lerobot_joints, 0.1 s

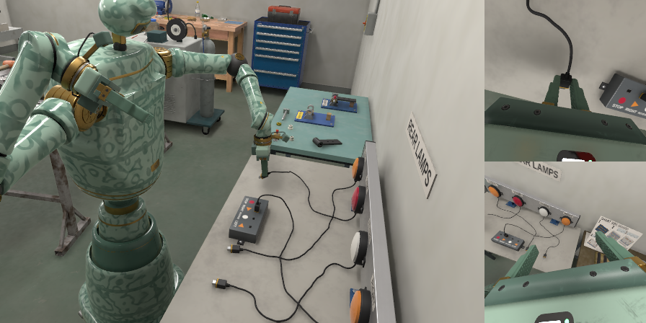R joints 3 75 68 141 -123 115 -33, 337 -375 515, 86 12 -50, 36 -83 42, 110. L joints 95 43 -117 99 94 -67 -93, 495 233 77, 14 -2 -99, 11 -99 3, 20. Torso joints 343. Base. Camera 670 -962 792, -19 85 -49, 97 25 6
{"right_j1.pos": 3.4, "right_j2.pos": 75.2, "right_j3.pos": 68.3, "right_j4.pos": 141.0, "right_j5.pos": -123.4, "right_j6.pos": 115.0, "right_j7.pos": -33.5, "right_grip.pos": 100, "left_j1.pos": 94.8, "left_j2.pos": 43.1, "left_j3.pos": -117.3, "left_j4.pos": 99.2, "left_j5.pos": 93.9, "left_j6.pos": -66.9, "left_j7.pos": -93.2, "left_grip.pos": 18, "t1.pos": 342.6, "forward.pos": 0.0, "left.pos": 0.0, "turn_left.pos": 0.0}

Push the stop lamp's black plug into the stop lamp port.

{"right_j1.pos": 3.4, "right_j2.pos": 75.1, "right_j3.pos": 68.3, "right_j4.pos": 141.0, "right_j5.pos": -123.4, "right_j6.pos": 115.0, "right_j7.pos": -33.5, "right_grip.pos": 100, "left_j1.pos": 95.0, "left_j2.pos": 41.7, "left_j3.pos": -118.0, "left_j4.pos": 106.6, "left_j5.pos": 79.1, "left_j6.pos": -67.3, "left_j7.pos": -78.4, "left_grip.pos": 1, "t1.pos": 342.6, "forward.pos": -0.1, "left.pos": 0.2, "turn_left.pos": 0.0}
